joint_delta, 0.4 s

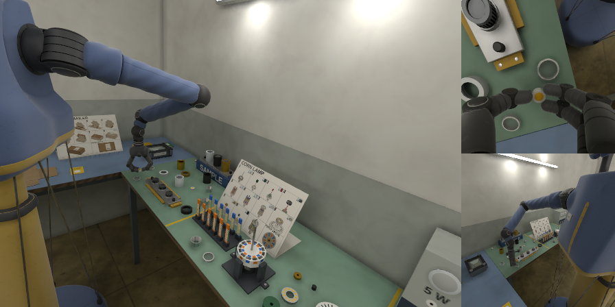R joints 67 56 -102 114 -66 -25 43, 554 -327 41, 1 -1 -100, -20 98 -1, 15, tips 0 -21 159, 15 17 160, -15 16 160. Torso joints 888. Base. Camera -833 -720 730, 93 -12 -36, -9 -99 10

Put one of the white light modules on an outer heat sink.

R497602499549514507492485t500503499i500498499m500498499 B500500500
